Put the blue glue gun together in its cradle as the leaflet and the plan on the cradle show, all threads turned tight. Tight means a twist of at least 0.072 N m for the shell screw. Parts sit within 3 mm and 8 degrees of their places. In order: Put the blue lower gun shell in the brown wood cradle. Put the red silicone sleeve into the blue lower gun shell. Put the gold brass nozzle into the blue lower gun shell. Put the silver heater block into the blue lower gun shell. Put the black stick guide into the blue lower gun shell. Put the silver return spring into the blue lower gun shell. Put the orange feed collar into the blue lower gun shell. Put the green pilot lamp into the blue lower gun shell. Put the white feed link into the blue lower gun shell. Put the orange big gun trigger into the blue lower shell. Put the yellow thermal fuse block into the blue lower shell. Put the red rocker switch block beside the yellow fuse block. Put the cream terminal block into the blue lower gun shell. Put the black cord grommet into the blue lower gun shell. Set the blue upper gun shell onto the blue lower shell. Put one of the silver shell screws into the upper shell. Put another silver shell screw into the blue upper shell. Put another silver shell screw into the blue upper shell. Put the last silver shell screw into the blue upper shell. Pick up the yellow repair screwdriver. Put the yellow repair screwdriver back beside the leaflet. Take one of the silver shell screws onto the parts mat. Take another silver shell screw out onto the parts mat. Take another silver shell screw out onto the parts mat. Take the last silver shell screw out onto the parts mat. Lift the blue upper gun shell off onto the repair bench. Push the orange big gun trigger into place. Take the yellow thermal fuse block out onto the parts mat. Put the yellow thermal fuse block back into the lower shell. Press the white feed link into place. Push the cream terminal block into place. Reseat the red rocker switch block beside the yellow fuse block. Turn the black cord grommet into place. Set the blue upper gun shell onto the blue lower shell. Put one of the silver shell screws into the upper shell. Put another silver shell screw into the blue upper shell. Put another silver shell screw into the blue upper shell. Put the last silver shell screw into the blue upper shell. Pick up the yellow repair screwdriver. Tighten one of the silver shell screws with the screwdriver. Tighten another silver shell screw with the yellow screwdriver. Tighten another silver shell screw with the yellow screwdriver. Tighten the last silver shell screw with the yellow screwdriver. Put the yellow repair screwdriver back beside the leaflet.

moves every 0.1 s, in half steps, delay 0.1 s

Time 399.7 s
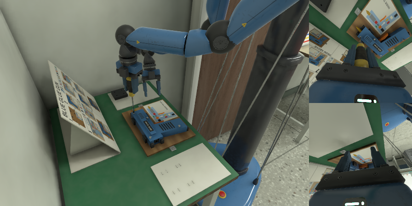C539 R497654458510587451598500520060e566576478 L476621421500600500580500440030e551555396

L500506500500618500500
L500506500500618500500
L500506500500618500500
L500506500500618500500
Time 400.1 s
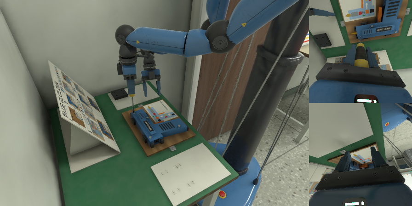C539 R497654458510587451598500520060e566576478 L476621421500600500503500400030e551555396

L500506500500616500500
L500506500500618500500
L500506500500618500500
L500506498502616500500
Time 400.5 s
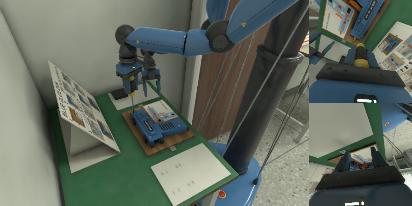C539 R497654458510587451598500520060e566576478 L476621421500600499424500435030e551555396

L500506498502618500500
L500506500500618500500
L500506500500618500500
L502506500500616500500
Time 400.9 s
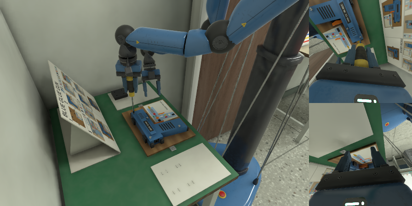C539 R497654458510587451598500520060e566576478 L476621421500600500402500517030e551555396

L502506500500616500500
L502506500500618500500
L502506498500618500500
L500506498500610500500
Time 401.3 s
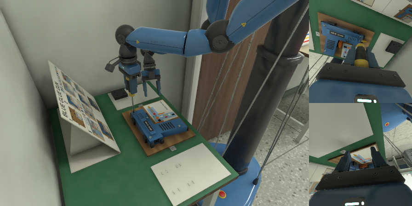C539 R497654458510587451598500520060e566576478 L476621421500600499451501587030e551555397

L500504498500568500500
L500504498500524500500
hold
hold
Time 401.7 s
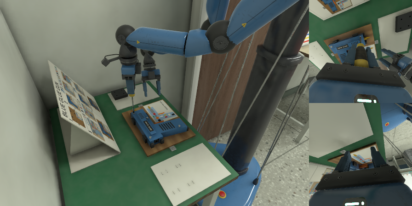C539 R497654458510587451598500520060e566576478 L476621421500600500501500600030e551555396

L500498500
L500492500500492500500
L500490500500452500500
L500494500500408500500
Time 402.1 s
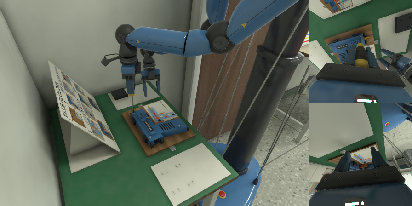C539 R497654458510587451598500520060e566576478 L476620421500600500494500600030e552555396

L502498500500388500500
L500498500500386500500
L500498500500384500500
L500500498500384500500
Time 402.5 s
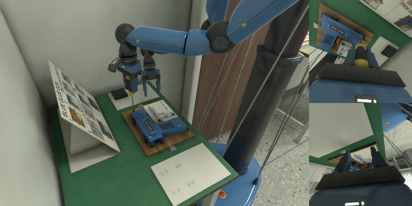C539 R497654458510587451598500520060e566576478 L476620421500600500421500562030e552555396

L500500498500386500500
L500500500500386500500
L500498500500384500500
L500498500500384500500
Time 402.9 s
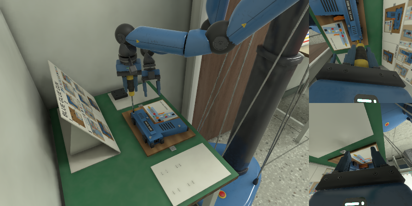C539 R497654458510587451598500520060e566576478 L476620421500600500402500478030e552555396

L500498500500384500500
L502500500500386500500
L502500500500386500500
L500498500500384500500
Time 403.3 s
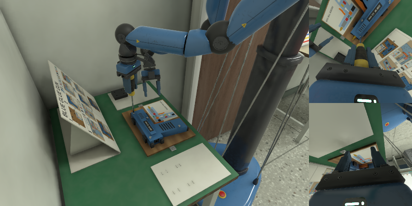C539 R497654458510587451598500520060e566576478 L476620421500600500456500410030e552555396

L500498500500384500500
L500500500500384500500
L502500500500384500500
L502498500500386500500
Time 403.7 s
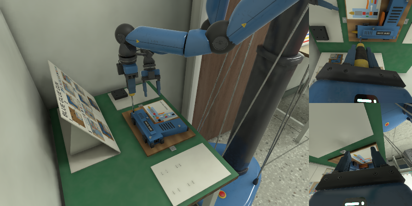C539 R497654458510587451598500520060e566576478 L476620421500600500542500409030e551555396

L502498500500386500500
L500498500500384502500
L500500500500384502500
L500500500500392500500
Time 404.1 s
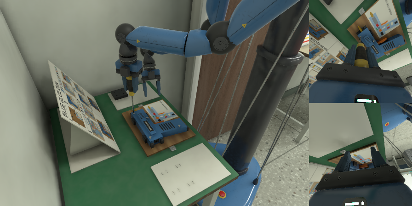C539 R497654458510587451598500520060e566576478 L476620421500600500597500475030e552555396

L500506500500434500500
L500512500500478500500
L502510500
hold
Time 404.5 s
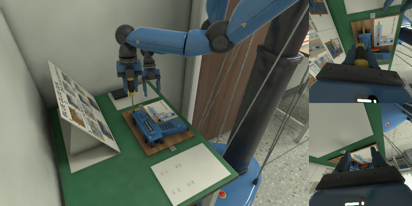C539 R497654458510587451598500520060e566576478 L476621421500600500599500516030e551555396

hold
hold
L500508500500546500500
L500508500500594500500
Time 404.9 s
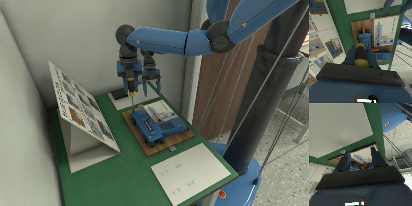C539 R497654458510587451598500520060e566576478 L476621421500600500599500511030e552555396

L500504500500610500500
L500504498500610500500
L500504500500610500500
L500504500500610500500
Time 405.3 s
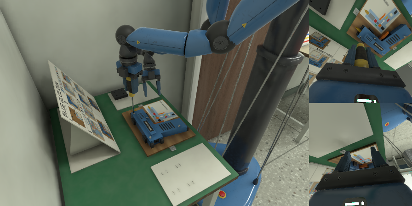C539 R497654458510587451598500520060e566576478 L476621421500600500576500435030e552555396

L500504500500612500500
L500504500500612500500
L500504500500610500500
L500504500500610500500
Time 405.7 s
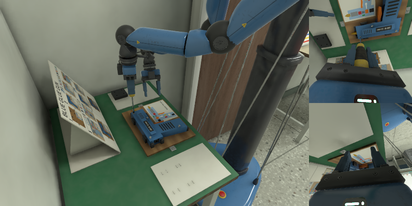C539 R497654458510587451598500520060e566576478 L476621421500600500502500400030e551555396

L500504500500610500500
L500504500500606500500
L500504500500580500500
L500504500500552500500
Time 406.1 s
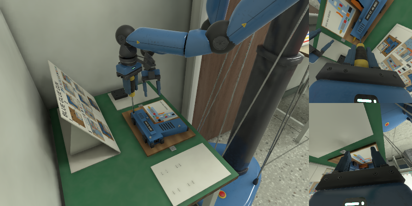C539 R497654458510587451598500520060e566576478 L476621421500600500431500428030e551555396

L500504500500538500500
L500504500500536500500
L500504500500536500500
L500504500500536500500
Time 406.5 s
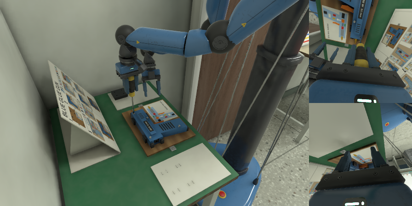C539 R497654458510587451598500520060e566576478 L476621421500600499413500451030e551555396

L500504500500536500500
L500504500500536500500
L500504500500536500500
L502504500502536500500
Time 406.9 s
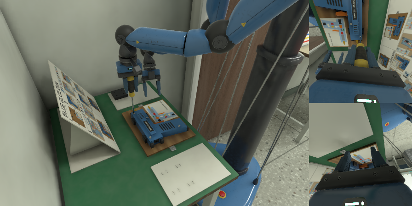C539 R497654458510587451598500520060e566576478 L476621421500600499403500476030e551555397

L502504500502536500500
L500504500500536500500
L500504500500538500500
L500504500500538500500
